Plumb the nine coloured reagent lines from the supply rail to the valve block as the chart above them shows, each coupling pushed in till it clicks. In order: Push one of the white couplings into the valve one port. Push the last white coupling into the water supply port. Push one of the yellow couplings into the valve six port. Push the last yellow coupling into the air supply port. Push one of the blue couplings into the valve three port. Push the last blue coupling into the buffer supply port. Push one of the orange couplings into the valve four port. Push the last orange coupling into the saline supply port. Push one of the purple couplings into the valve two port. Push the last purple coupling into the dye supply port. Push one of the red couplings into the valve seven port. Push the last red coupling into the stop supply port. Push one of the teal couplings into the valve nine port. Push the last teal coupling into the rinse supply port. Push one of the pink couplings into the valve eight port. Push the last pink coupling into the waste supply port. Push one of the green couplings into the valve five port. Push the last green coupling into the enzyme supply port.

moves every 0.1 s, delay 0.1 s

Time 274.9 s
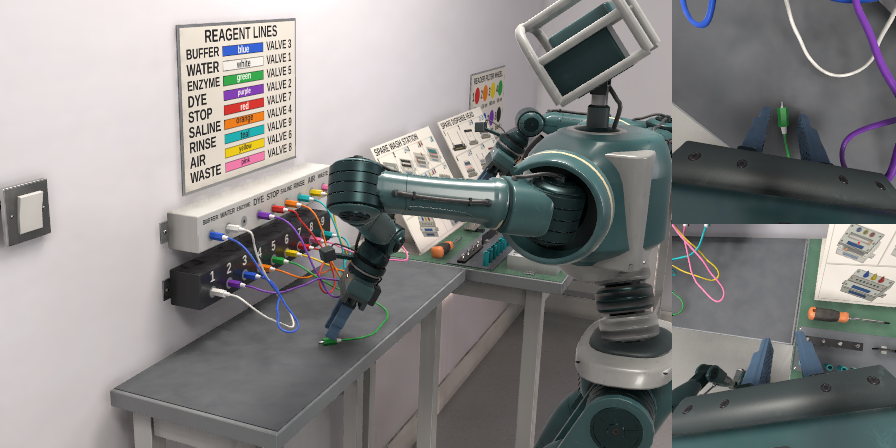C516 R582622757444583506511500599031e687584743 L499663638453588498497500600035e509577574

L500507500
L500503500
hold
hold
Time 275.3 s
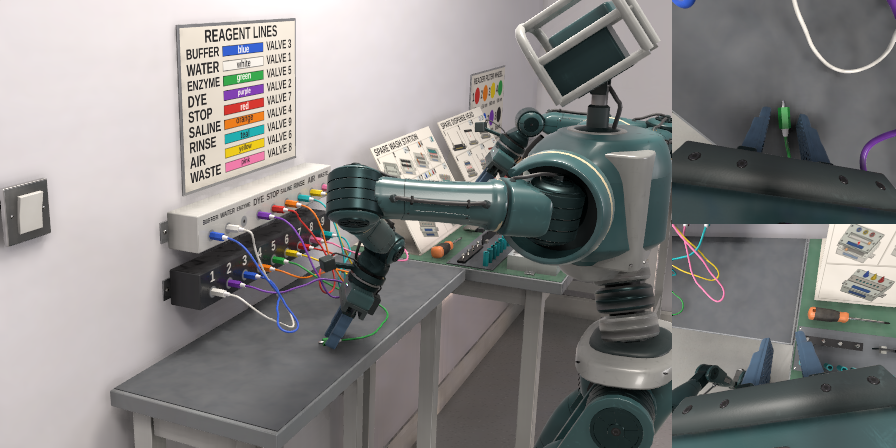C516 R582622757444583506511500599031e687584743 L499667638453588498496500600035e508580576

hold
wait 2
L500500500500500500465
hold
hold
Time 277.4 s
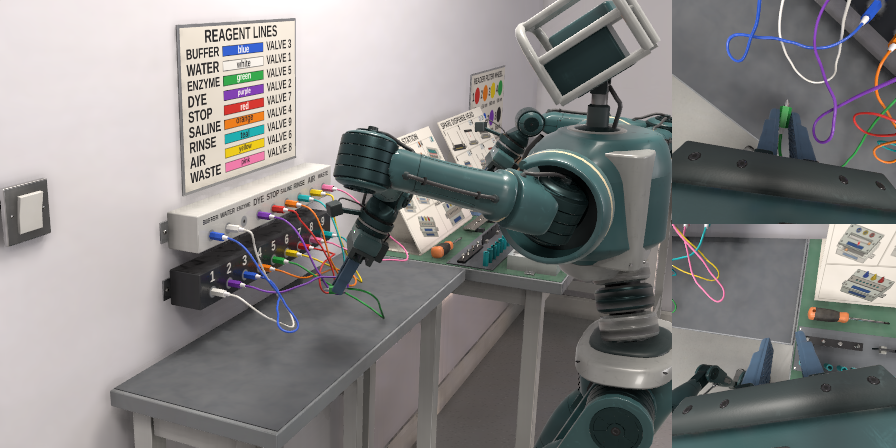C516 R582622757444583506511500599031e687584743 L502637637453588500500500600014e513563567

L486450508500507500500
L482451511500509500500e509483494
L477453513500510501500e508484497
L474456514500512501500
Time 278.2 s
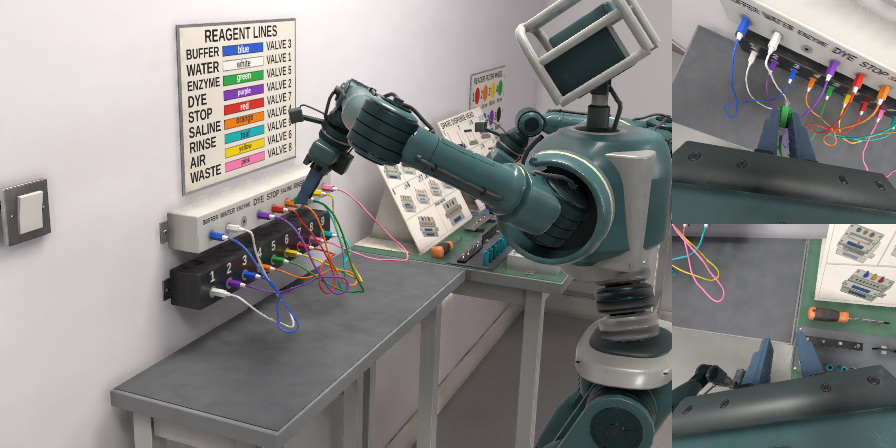C516 R582622757444583506511500599031e687584743 L484598647455588514530500595014e518553564

L473520514500510501500e493511510
L478529511500506501500
L484529508
L488525506501501501500
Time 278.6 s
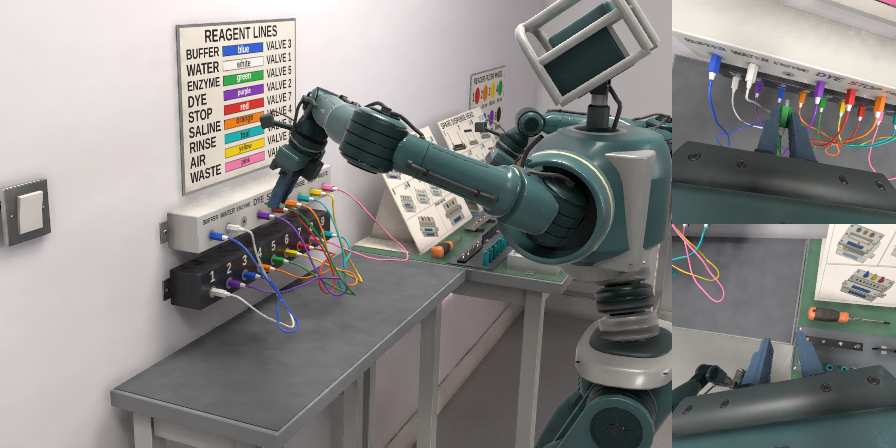C516 R582622757444583506511500599031e687584743 L472605654458588521545500589014e514558569

L492517504
L495510502
L497504501
L499501501
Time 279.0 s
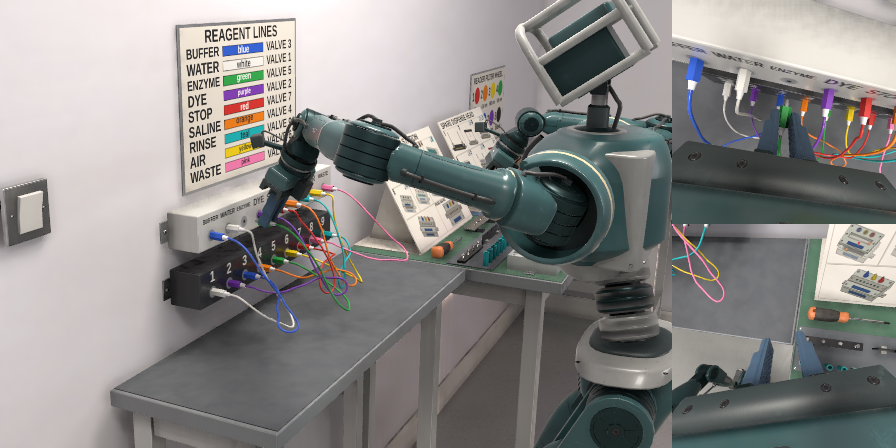C516 R582622757444583506511500599031e687584743 L468613656458588522545500589014e512562571

hold
hold
L496500501
L492500502
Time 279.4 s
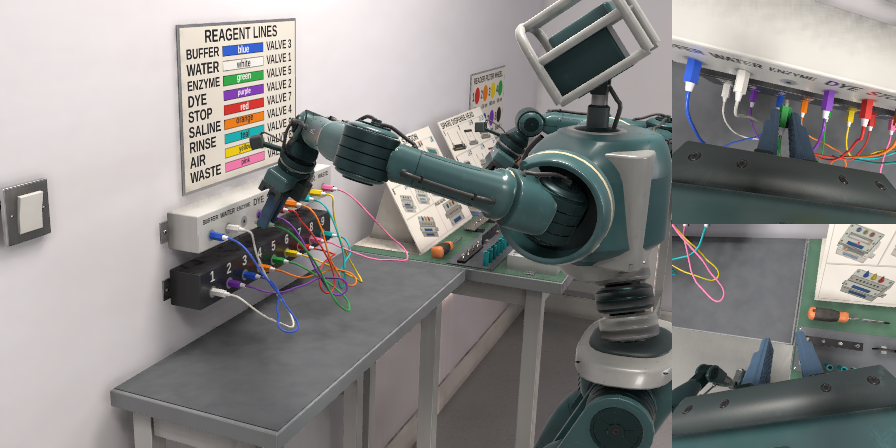C516 R582622757444583506511500599031e687584743 L467614656457588522545500589014e512562571

L490500503499500500500
L490500503
L491500504
L492500504
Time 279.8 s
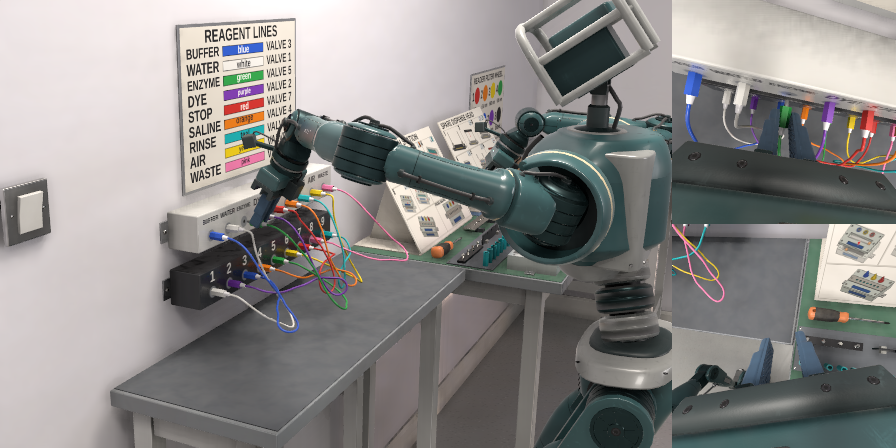C516 R582622757444583506511500599031e687584743 L463614657458588521545501589014e512563574

L492500504
L491499504
L490500504
L489500505
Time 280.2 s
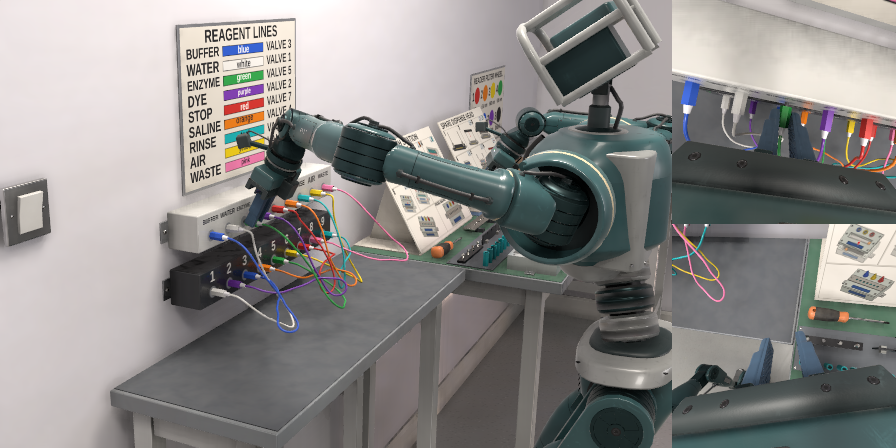C516 R582622756444582506511500599031e687584743 L461614658459589521545500589014e511564576

Le501497503
hold
hold
R498501501500500500500
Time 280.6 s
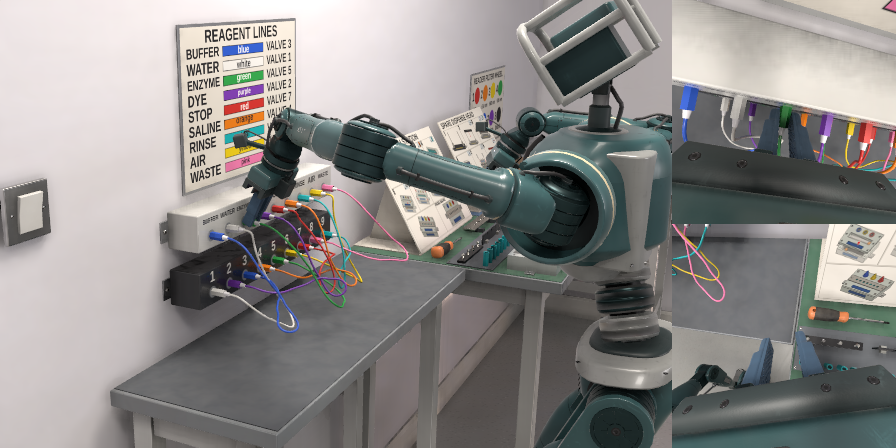C516 R582622756444582506511500599031e687584743 L460614659459589520545500589014e512563578

L494500502
L497500501
L501500499
L502500498
hold
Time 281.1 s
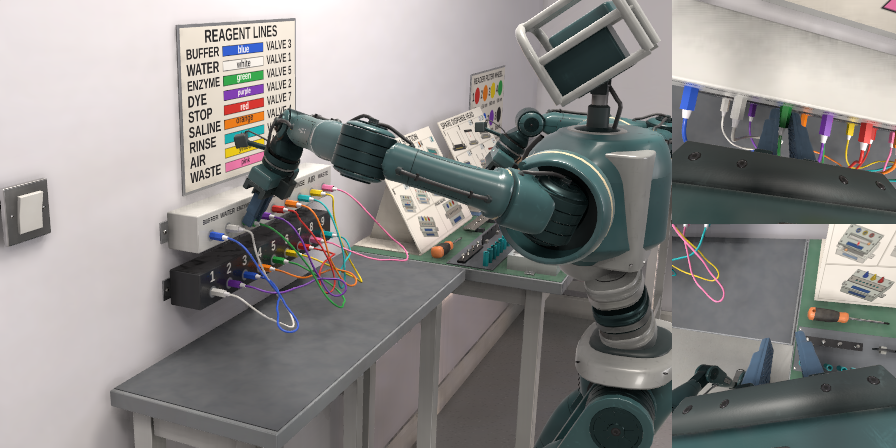C516 R581622757444582506511500599031e687584743 L460614659458588521545500589014e512563577

hold
L501499500500500500500
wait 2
L501499499
L500500500
hold
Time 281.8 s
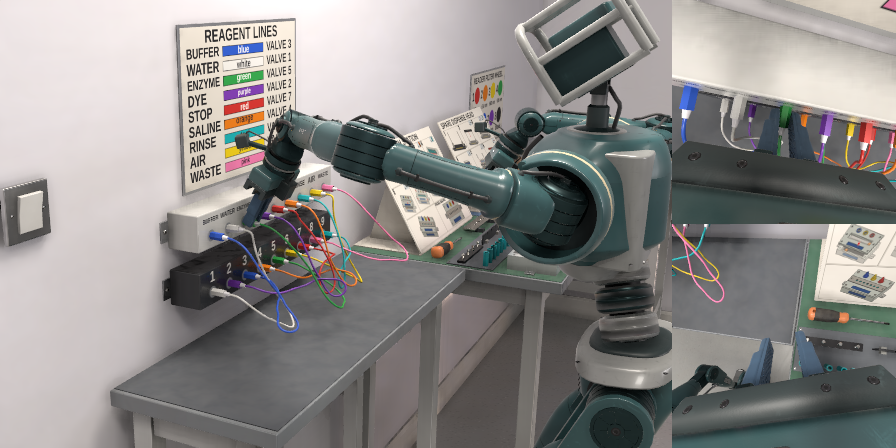C516 R581622757444582506511500599031e687584743 L460614659457588522546500589014e512563576

hold
hold
L500500500500500500517
hold
hold
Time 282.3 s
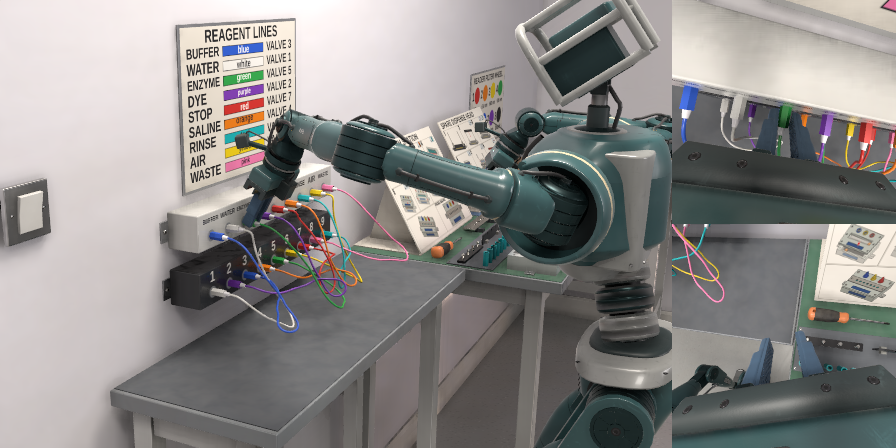C516 R581622757444582506511500599031e687584743 L460614659457588522545500589020e512563576

hold
hold
L502498499
L504496497
L508492495500500499500
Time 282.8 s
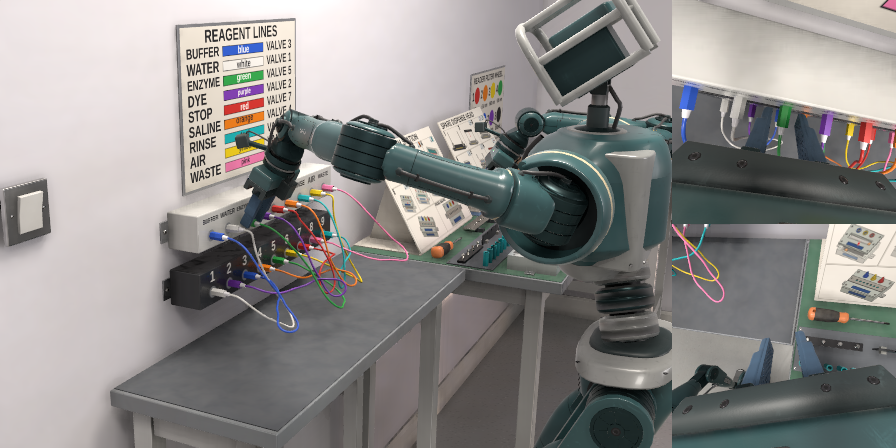C516 R581622757444582506511500599031e687584743 L461614659457588522546500589031e512563576

L512488494
L517486490
L522486485500501500500
L524490478500502500500
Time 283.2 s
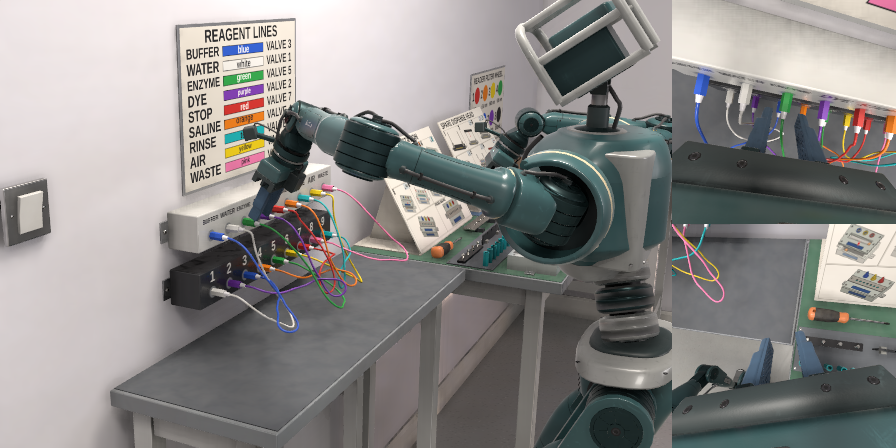C516 R581622757444582506511500599031e687584743 L466609656458588522546500589031e513560572

L523496470501503501500e509498463
L520503462501504501500e512504455
L517509456501505501500e515512450
L515512453501506501500
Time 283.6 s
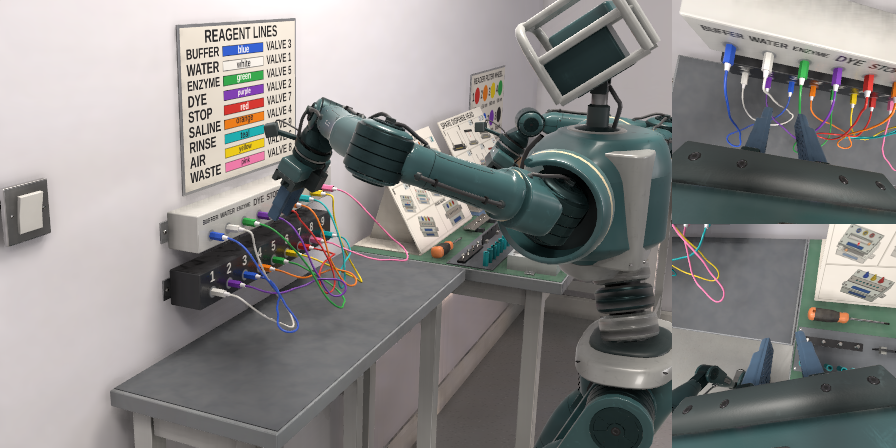C516 R581622757444582506511500599031e687584743 L476606643457587524549500587031e517560555

L515513452501507501500
L515514452501507501500
L514514452501506501500
L514513452501506501500
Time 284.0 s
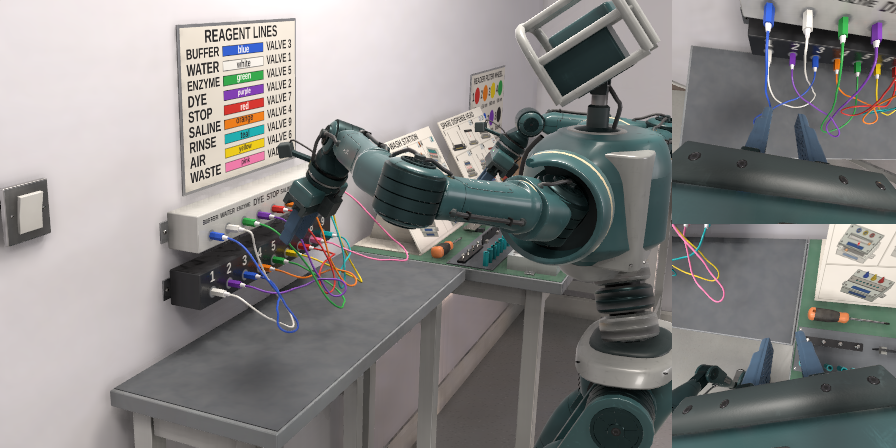C516 R581622757444582506511500599031e687584743 L482612621458585531558499582031e527570532

L514513452501507502500
L514513452501507502500
L514513452501506501500
L513512456501505501500
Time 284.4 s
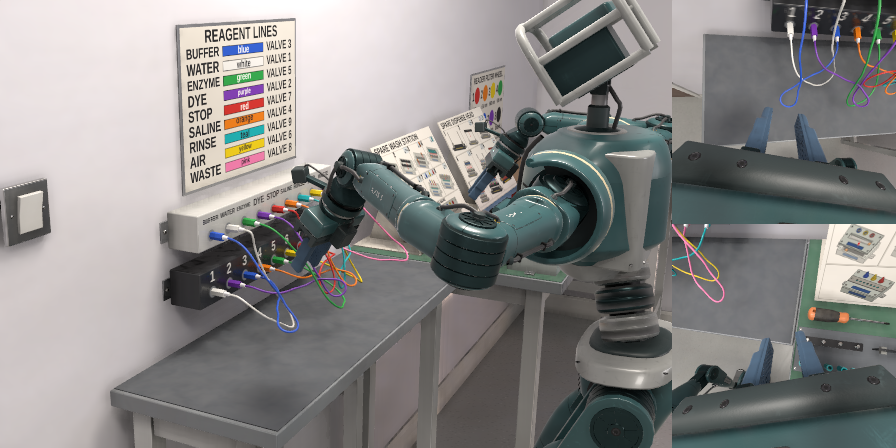C516 R581622757444582506511500599031e687584743 L489617600459584537566500575031e547585514

L511510463501505501500e541529486
L508508472500504501500
L505506481500502500500
L503503489500501500500
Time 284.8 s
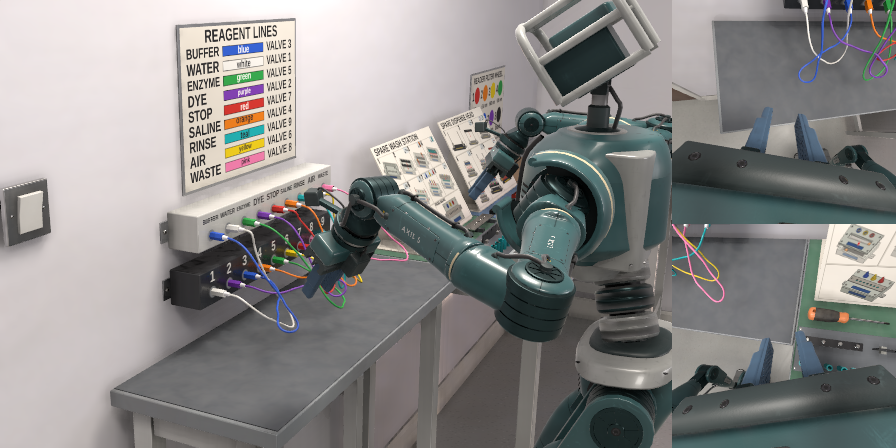C516 R582622757444582506511500599031e687584743 L494622583460582541571500570031e565597507

L501501496
hold
hold
hold
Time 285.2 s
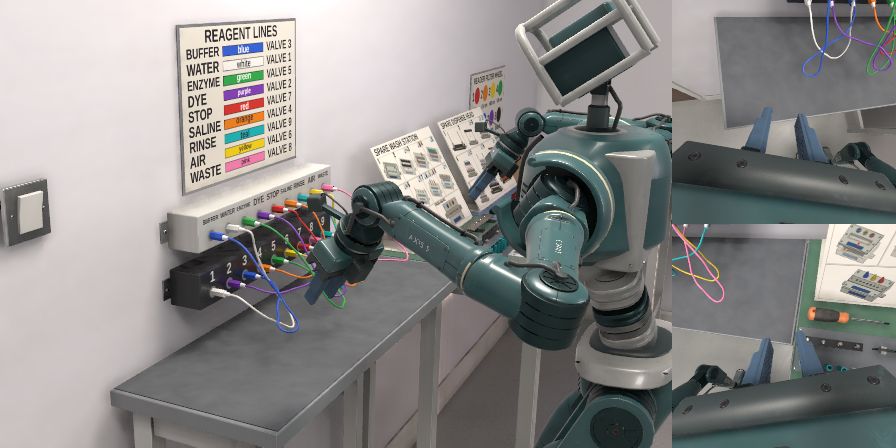C516 R581622757444582506511500599031e687584743 L494623580461582541572500569031e568599506

hold
hold
hold
hold
